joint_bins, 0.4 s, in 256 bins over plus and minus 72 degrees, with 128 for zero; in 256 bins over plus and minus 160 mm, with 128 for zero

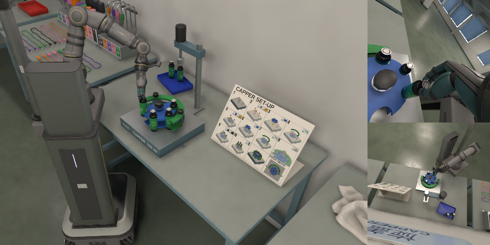R joints 18 20 -76 118 -19 63 106, -27 -327 227, 0 2 -100, -98 18 0, 17, tips 13 23 105, 20 52 105, 5 52 105. Torso joints 586. Base. Camera -1281 -448 1082, 77 -5 -63, -5 -100 1

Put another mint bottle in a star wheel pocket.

138 139 139 132 136 116 128 7 128 123 129 128 130 129 128 131 129 128 128 128 128
